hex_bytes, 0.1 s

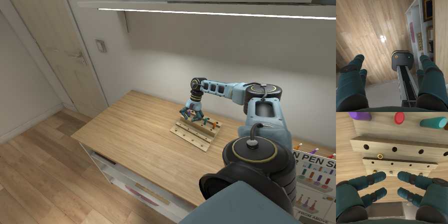R 131 544 540, -14 96 -23, 85 -1 -53, 19, tips 19 -18 109, 19 17 109, -19 18 109, -19 -18 109. L -476 294 80, 0 100 0, 70 0 72, 112, tips 19 66 131, 19 -66 131, -19 -66 131, -19 66 131. Base. Head -46 41. Camera 634, 0 66 75, 100 0 0

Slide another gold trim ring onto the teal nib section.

8147CA8818027FB821D4D800800800800800800800800800800800800800800800800800800000800800800800800800800800800800800800800800800800800
